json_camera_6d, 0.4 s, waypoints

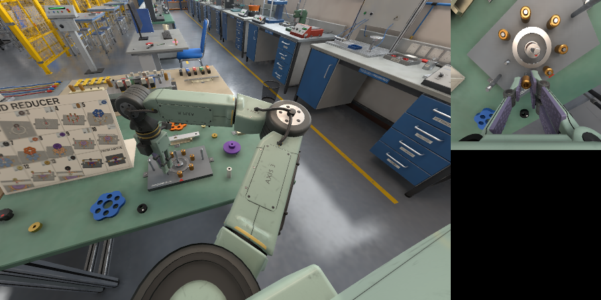R -220 54 571, 0 70 72, 93 27 -26, 16. Base. Camera 522, 0 -69 -72
{"arm": {"position": [-0.220, 0.054, 0.571], "rotation": [0.374, -0.667, 0.644, 0.927, 0.268, -0.262], "gripper": 0.016}, "base": [0.000, 0.000, 0.000]}

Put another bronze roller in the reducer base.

{"arm": {"position": [-0.220, 0.059, 0.576], "rotation": [0.374, -0.667, 0.644, 0.927, 0.266, -0.264], "gripper": 0.009}, "base": [0.001, 0.000, -0.001]}
